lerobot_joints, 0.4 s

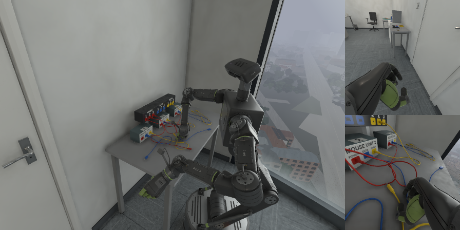R joints 82 26 -132 107 -117 94 34, 384 -257 751, 38 -16 -91, -38 -93 0, 13, tips 18 27 107, 18 67 108, 7 43 74, -10 40 66, -21 40 60. L joints 45 85 -67 122 20 -63 144, 477 427 911, 60 -22 -77, -34 -94 0, 12, tips 17 -28 106, 18 -66 108, 7 -44 74, -10 -41 66, -21 -39 60. Torso joints 408. Base. Camera 288 983 1609, 11 -88 -46, -99 -15 5
{"right_j1.pos": 82.5, "right_j2.pos": 26.4, "right_j3.pos": -131.6, "right_j4.pos": 107.3, "right_j5.pos": -117.3, "right_j6.pos": 93.8, "right_j7.pos": 33.8, "right_grip.pos": 14, "right_thumb_x.pos": 17.6, "right_thumb_y.pos": 26.9, "right_thumb_z.pos": 106.6, "right_index_x.pos": 17.7, "right_index_y.pos": 66.8, "right_index_z.pos": 107.9, "right_middle_x.pos": 6.7, "right_middle_y.pos": 43.3, "right_middle_z.pos": 74.3, "right_ring_x.pos": -9.9, "right_ring_y.pos": 39.9, "right_ring_z.pos": 65.9, "right_little_x.pos": -21.1, "right_little_y.pos": 39.5, "right_little_z.pos": 59.6, "left_j1.pos": 45.5, "left_j2.pos": 84.5, "left_j3.pos": -67.0, "left_j4.pos": 121.7, "left_j5.pos": 19.7, "left_j6.pos": -63.2, "left_j7.pos": 144.2, "left_grip.pos": 12, "left_thumb_x.pos": 17.3, "left_thumb_y.pos": -28.1, "left_thumb_z.pos": 106.5, "left_index_x.pos": 17.5, "left_index_y.pos": -65.9, "left_index_z.pos": 107.6, "left_middle_x.pos": 6.6, "left_middle_y.pos": -43.8, "left_middle_z.pos": 73.7, "left_ring_x.pos": -9.6, "left_ring_y.pos": -40.5, "left_ring_z.pos": 65.8, "left_little_x.pos": -21.5, "left_little_y.pos": -38.6, "left_little_z.pos": 59.6, "t1.pos": 408.3, "forward.pos": 0.0, "left.pos": 0.0, "turn_left.pos": 0.0}

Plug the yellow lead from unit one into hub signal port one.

{"right_j1.pos": 87.2, "right_j2.pos": 27.6, "right_j3.pos": -131.1, "right_j4.pos": 113.0, "right_j5.pos": -114.0, "right_j6.pos": 96.2, "right_j7.pos": 34.9, "right_grip.pos": 15, "right_thumb_x.pos": 17.6, "right_thumb_y.pos": 25.9, "right_thumb_z.pos": 106.7, "right_index_x.pos": 17.7, "right_index_y.pos": 67.7, "right_index_z.pos": 107.9, "right_middle_x.pos": 6.7, "right_middle_y.pos": 43.5, "right_middle_z.pos": 73.5, "right_ring_x.pos": -9.9, "right_ring_y.pos": 39.9, "right_ring_z.pos": 65.6, "right_little_x.pos": -20.8, "right_little_y.pos": 39.6, "right_little_z.pos": 59.7, "left_j1.pos": 45.5, "left_j2.pos": 84.5, "left_j3.pos": -67.0, "left_j4.pos": 121.7, "left_j5.pos": 19.7, "left_j6.pos": -63.1, "left_j7.pos": 144.2, "left_grip.pos": 12, "left_thumb_x.pos": 17.3, "left_thumb_y.pos": -27.9, "left_thumb_z.pos": 106.5, "left_index_x.pos": 17.5, "left_index_y.pos": -66.0, "left_index_z.pos": 107.5, "left_middle_x.pos": 6.6, "left_middle_y.pos": -43.8, "left_middle_z.pos": 73.8, "left_ring_x.pos": -9.7, "left_ring_y.pos": -40.2, "left_ring_z.pos": 65.3, "left_little_x.pos": -21.3, "left_little_y.pos": -38.6, "left_little_z.pos": 59.6, "t1.pos": 408.5, "forward.pos": 0.0, "left.pos": 0.0, "turn_left.pos": 0.0}
